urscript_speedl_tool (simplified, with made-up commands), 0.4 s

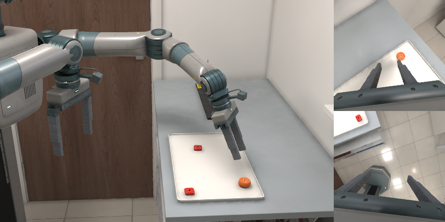R -260 569 1067, 0 100 0, -41 0 -91, 128. L 246 727 1282, 36 92 -16, -40 0 -92, 56. Base. Camera 1644, 0 41 91, 100 0 0

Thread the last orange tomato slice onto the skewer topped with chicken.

right: speedl(in_tool([0.000, 0.001, 0.000, 0.00, 0.00, 0.00]), a=5)
right: rq_move(0)
left: speedl(in_tool([0.034, 0.087, 0.081, -0.01, 0.00, 0.06]), a=5)
left: rq_move(144)
set_base([0.000, 0.000, 0.000])
